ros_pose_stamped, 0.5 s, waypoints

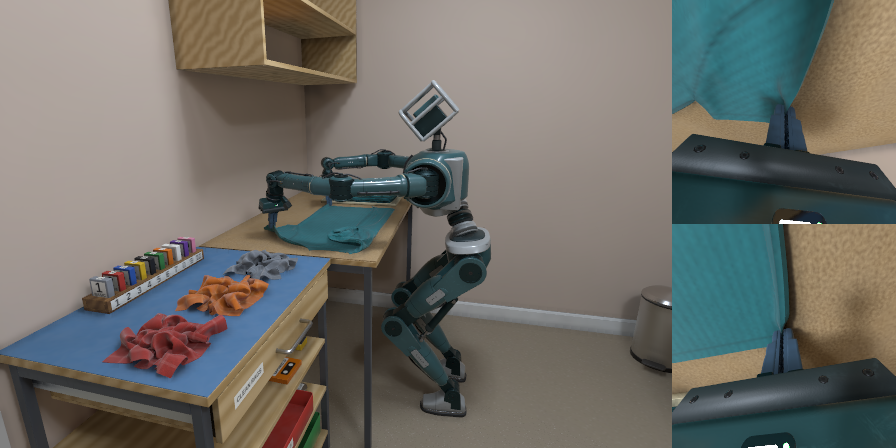R 579 -268 823, -2 0 -100, 100 0 -2, 2. L 664 246 842, 24 -18 -95, 65 76 1, 2. Base. Camera -74 1737 1303, 28 -92 -27, -96 -29 -2
right_pose: {position: {x: 0.5788, y: -0.2677, z: 0.8234}, orientation: {x: -0.709, y: -0.705, z: 0.009, w: 0.007}}
right_gripper: {position: 0.0025}
left_pose: {position: {x: 0.6642, y: 0.2455, z: 0.8425}, orientation: {x: 0.345, y: 0.926, z: -0.046, w: 0.145}}
left_gripper: {position: 0.0023}
base: {forward: 0.0000, left: 0.0000, turn_left: 0.000}

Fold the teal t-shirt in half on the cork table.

right_pose: {position: {x: 0.5594, y: -0.2676, z: 0.8500}, orientation: {x: -0.710, y: -0.704, z: -0.019, w: -0.021}}
right_gripper: {position: 0.0008}
left_pose: {position: {x: 0.6218, y: 0.2444, z: 0.9056}, orientation: {x: 0.487, y: 0.864, z: 0.014, w: 0.129}}
left_gripper: {position: 0.0000}
